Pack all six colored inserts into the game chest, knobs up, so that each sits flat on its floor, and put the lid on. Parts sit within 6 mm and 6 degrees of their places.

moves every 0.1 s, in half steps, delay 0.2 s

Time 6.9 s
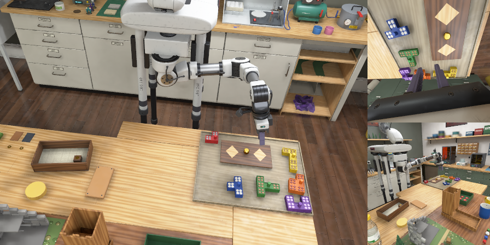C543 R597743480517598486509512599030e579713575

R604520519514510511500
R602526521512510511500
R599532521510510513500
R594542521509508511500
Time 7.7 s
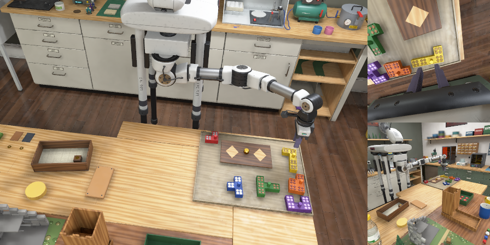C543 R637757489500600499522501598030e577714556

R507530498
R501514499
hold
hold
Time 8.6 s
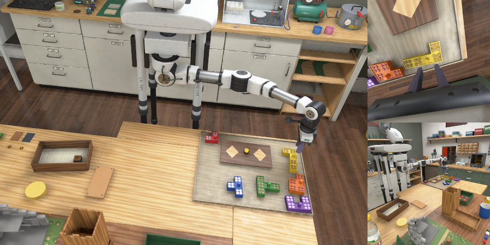C543 R640765489500600500523500597030e577718554

R490536496
R493538496501500499500
R497536500
R500528500
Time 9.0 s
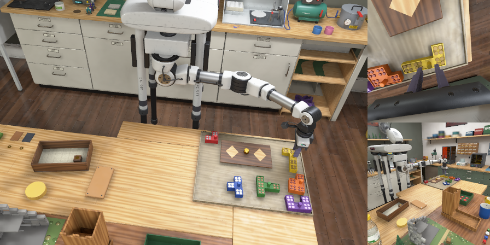C543 R638772489502600501522498598030e577721556

R500520500
R500512500
hold
hold
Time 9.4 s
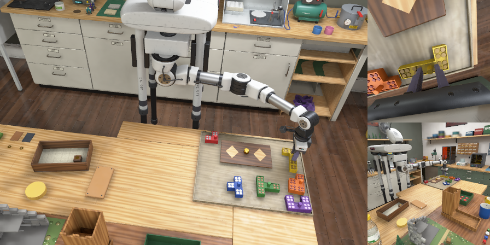C543 R638777488502600501522498598030e577724556

R500500500500500500470
hold
hold
hold
hold
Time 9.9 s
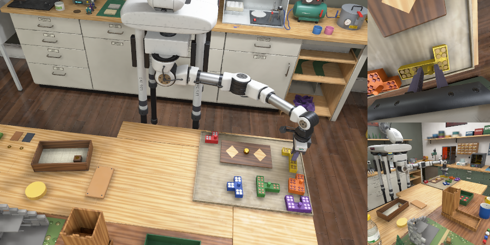C543 R638777489502600501522498598014e577724556

R500502500
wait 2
R500486500
R499470499
R496452499
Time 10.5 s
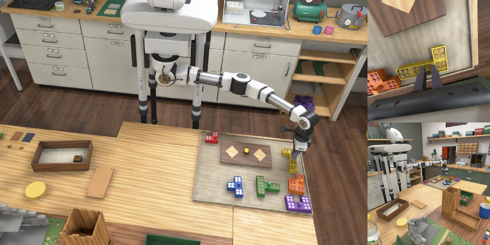C543 R638777489502600501522499598013e577723556

R489446500
R468446502500498500500
R441454501500498500500
R417464500e508502555
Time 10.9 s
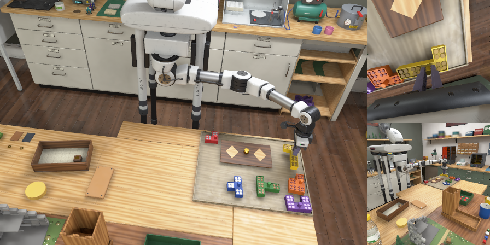C543 R636767488502600501522498598013e578718559

R397474501500498500500e507504556
R387484499e503488558
R383490501500496503500e500482552
R383494501500496503500e498474540
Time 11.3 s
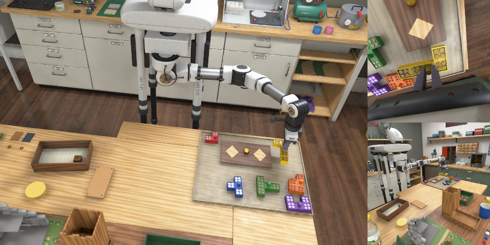C543 R617760489503600501520498598013e579717571

R383496501500496503500e496468533
R383500501
R383500501500496503500
R383500501499496501500
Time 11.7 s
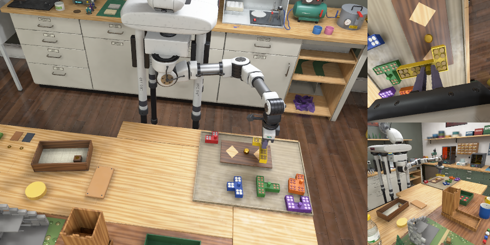C543 R593759489503600501518498598013e578712578

R384500500499496501500
R383500498500496503500
R381500500501496501500
R381498500500496500500
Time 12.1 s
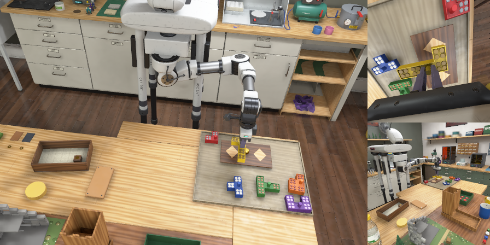C543 R569759490502600501515499599013e578711579

R383498501499496501500
R384498500499496501500
R383500498500496503500
R383500498500496503500
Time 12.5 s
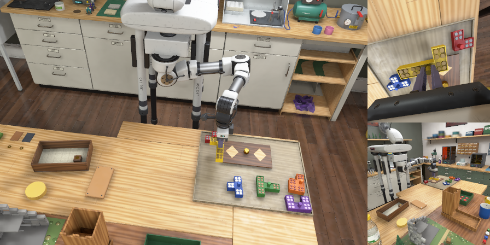C543 R547759490502600501513499599013e578709574

R383500501500496500500
R383498501500496500500
R384500500499496501500
R384500500499494501500
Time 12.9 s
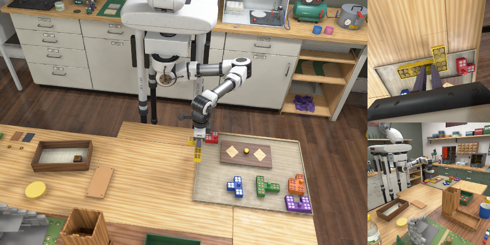C543 R523759491502600501509499600013e577706562

R383500501
R383498501500496503500
R384500500500496503500
R384500500500496500500e440498392
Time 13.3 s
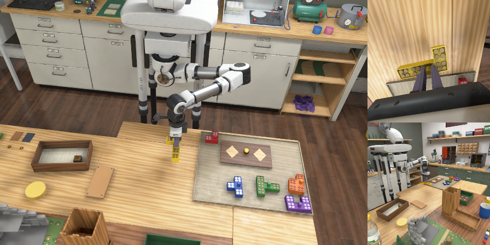C543 R495759492502600501506499600013e569701538

R383500501500496500500e431502392
R381498500499496501500e422494400
R384498500499496501500
R384500500499496501500
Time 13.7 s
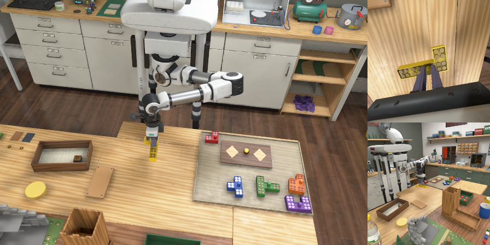C543 R471759492501600501503499600013e554699516

R385500501499496501500
R383500501
R383500501499498501500
R385500501499496501500
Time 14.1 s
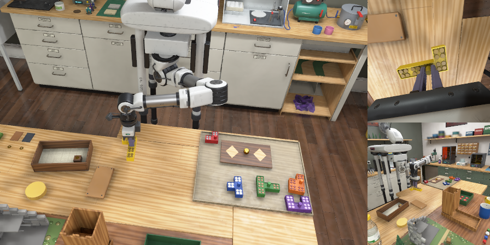C543 R446759492501600501500499600013e533696499

R385500501
R385502501499498501500
R388504501500498500500
R402504501500498500500
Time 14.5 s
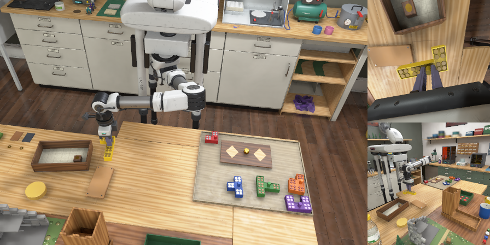C543 R422760493501600501498499600013e509695490

R422506500499498501500
R446508498
R467508499
R486504500
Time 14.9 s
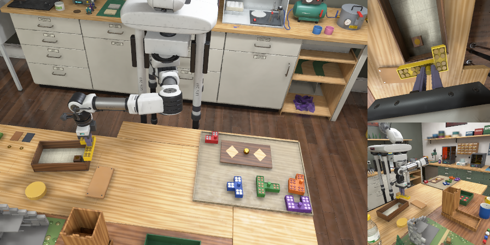C543 R403761493501600500496500600013e492696487

hold
R501500499
hold
hold
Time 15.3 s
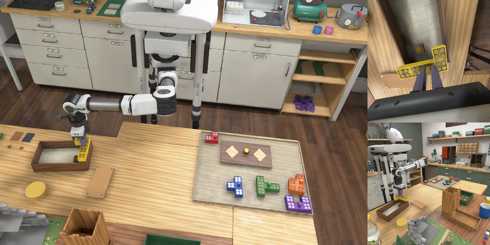C543 R400762493500600500496500600013e490696487

hold
R494500506500498500500
R490502510501498501500
R489504512
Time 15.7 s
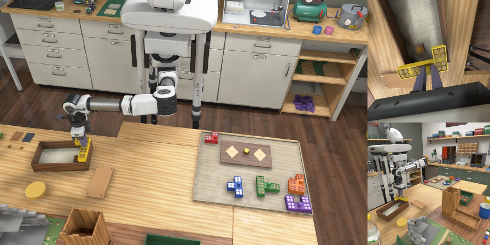C543 R399762494500600500495500600013e490696487

R490504510
R494508506
R497512503
R501516501
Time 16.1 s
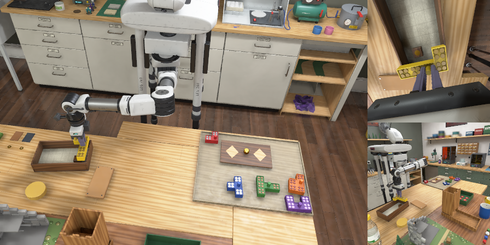C543 R398763495500600501495499600013e488697487

R500520500
R500528500
R500534500
R500532500
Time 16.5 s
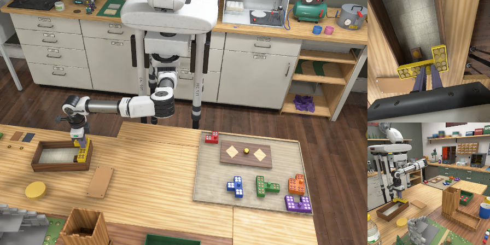C543 R397767496500600501495499600013e487699486

R500526500
R500524500
R500526500
R501524499
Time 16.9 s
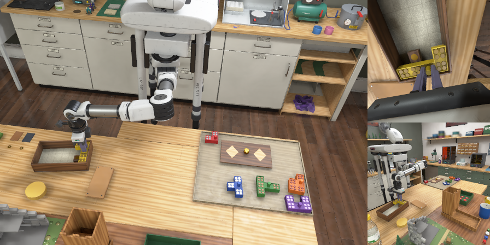C543 R397774496500600501495499600013e487702486

R500516500
R500508500
R500504500
hold
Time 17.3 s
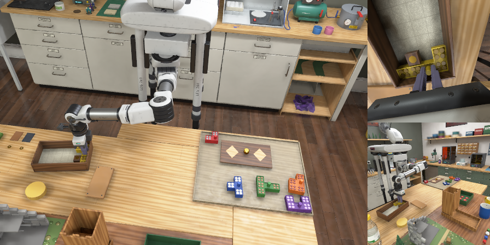C543 R398777496500600501495499600013e487704485

hold
hold
R500502500500500500510
hold
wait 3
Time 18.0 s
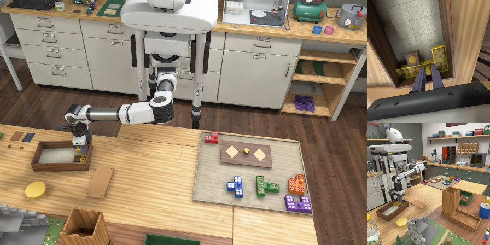C543 R398778496500600501495499600023e487704485

hold
R500492500
R500480500
R500464500
R500454500
R508454497499498501500
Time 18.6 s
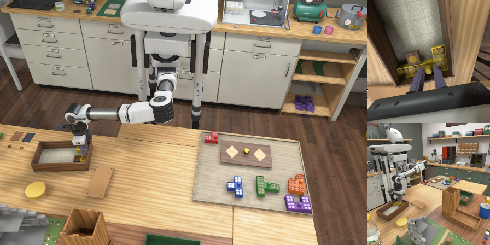C543 R398775496500600501495499600023e487702486

R521460493499496501500
R544470486496492504507
R567476479493488507500
R587482473489482512500
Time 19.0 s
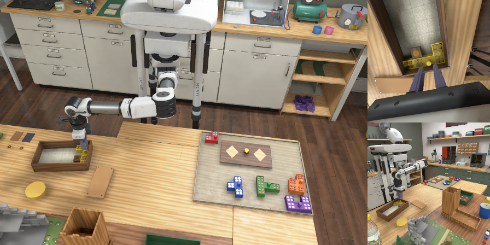C543 R401766495499600500493500600023e493697487

R598488470486480512500
R605492468485478513500
R608496468483476512500e624494550
R610498467483474509500e616500556
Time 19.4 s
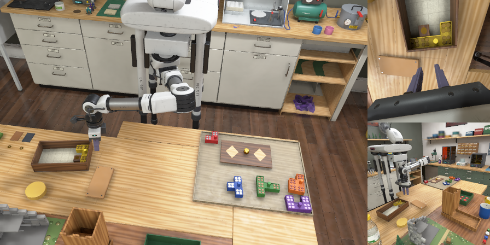C543 R419763489491599490480508598030e518693493

R608500465483472509500
R608500465483470509500
R611500468483470506500
R612500467485470505500
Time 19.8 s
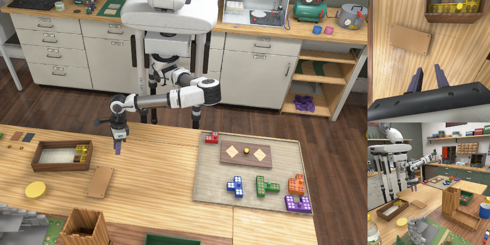C543 R442762481487596476461517590030e542693507

R611500465486468503500
R611500465487466502500
R612500467489466500500
R612502467490466502500
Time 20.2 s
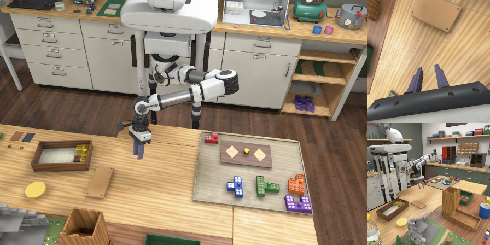C543 R462762475489593464443524579030e555694519

R612502467492466500500
R614500465492464500500
R611500465493464502500
R611500465494464503500
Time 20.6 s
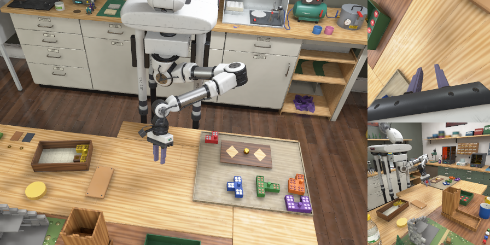C543 R489762467499590456423528558030e568695539

R612500467494464503500
R612500467496464504500
R610500467496466504500
R610500467496466504500
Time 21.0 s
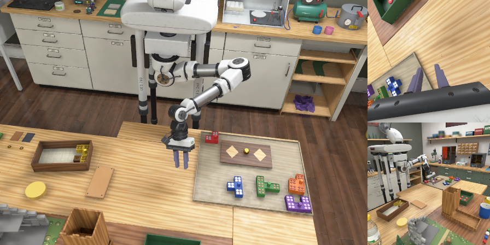C543 R512762459509588453410528534030e572698549

R611500468496466504500
R610500467496466507500
R610500467496468507500
R610500467494468506500
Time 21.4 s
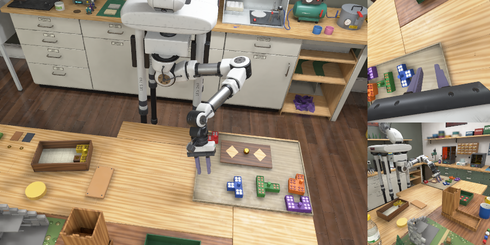C543 R535762452517587454404525511030e575701555

R610500467494468506500
R608502468493470507500
R608502468493472507500
R610500467493472507500
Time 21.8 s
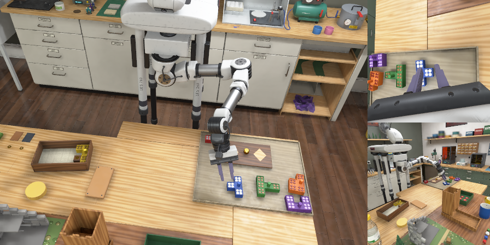C543 R558762444523587456403519487030e576705555

R608500465492472506500
R607500467492472506500
R607500467492474506500
R608500465492476506500
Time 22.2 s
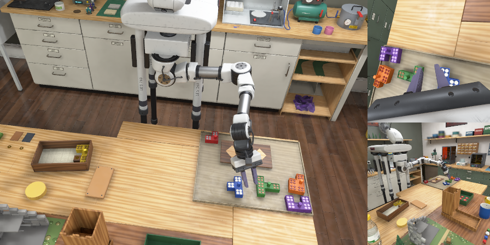C543 R581762437527586456407512467030e575709552

R608500465492478506500
R605502465490478504500
R604504467492480503500
R596508470493484502500
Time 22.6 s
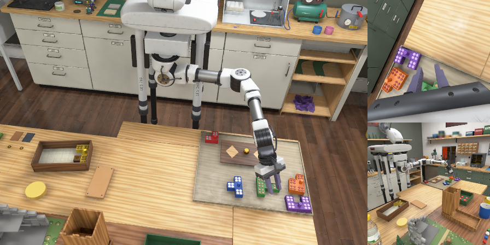C543 R605763430530585457413505450030e573714544

R581510473493486502500
R558512478493490499500
R534512485496494499500
R517508491
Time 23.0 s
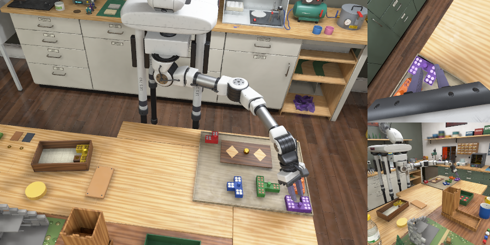C543 R624765424533584456420500440030e569718532

R506504497
hold
hold
hold
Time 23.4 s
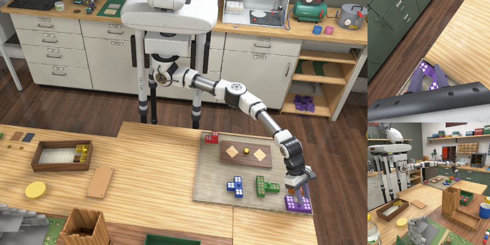C543 R627766422534583456421500439030e568719530

hold
R497512500
R493522502
R493532502
R497532500
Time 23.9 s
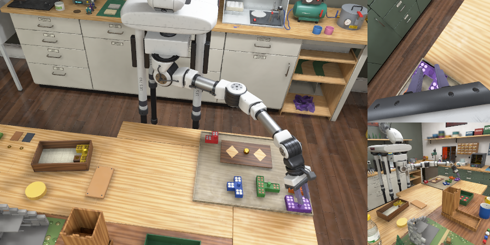C543 R626768423534583456421500439030e568720531

R499530501
R499524501
hold
hold
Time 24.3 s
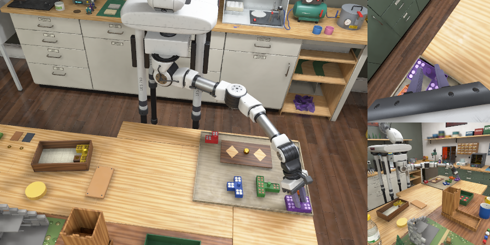C543 R626774423534583456421500439030e568723531

R501500499
R501500499500500500470
R500500500
hold
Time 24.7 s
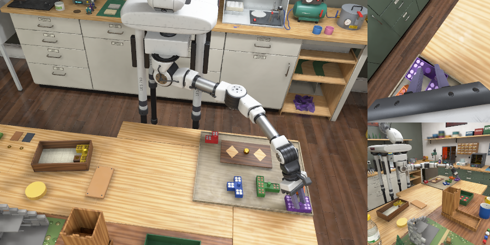C543 R626775423534583456421500439030e568723531

hold
hold
hold
hold
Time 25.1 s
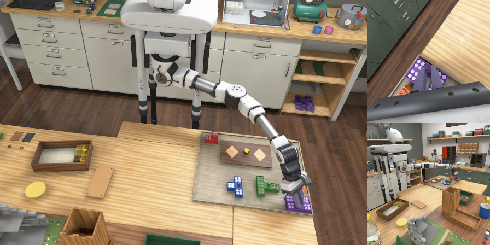C543 R626775423534583456421500439013e568723531

hold
R500486500
R500470500
R497452500
R489446503500502500500
R469446509500504500500
R444454515500506500500
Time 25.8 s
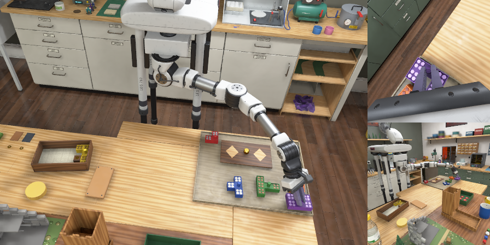C543 R625770423534583456421500439013e568720531

R417464520500510500500
R400476523499512501500
R390484528499514501500
R387490528501516501500
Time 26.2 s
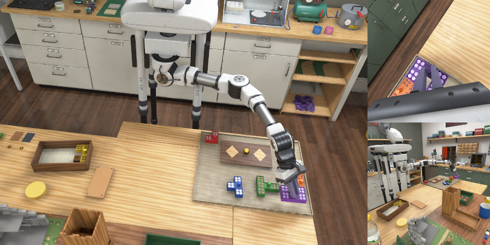C543 R615760426532583454418500443013e572714540

R386494526501518501500
R383500526500518503500
R385500528499518501500
R385500528500518500500
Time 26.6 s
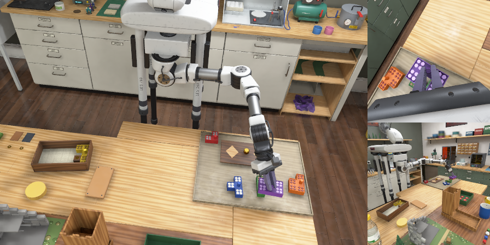C543 R591757432527583451412500452013e575710551

R385500528501520501500
R385502528501520501500
R385500528501522501500
R383500526500522500500
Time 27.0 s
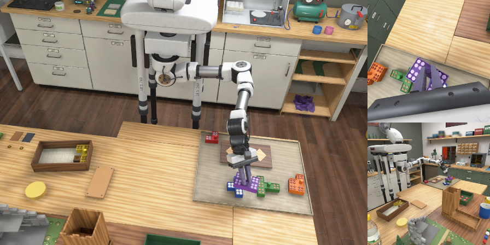C543 R564757439519583447406500466013e576707558

R383500526499522501500
R383500526499522501500
R385498528501524501500
R385498528501524501500
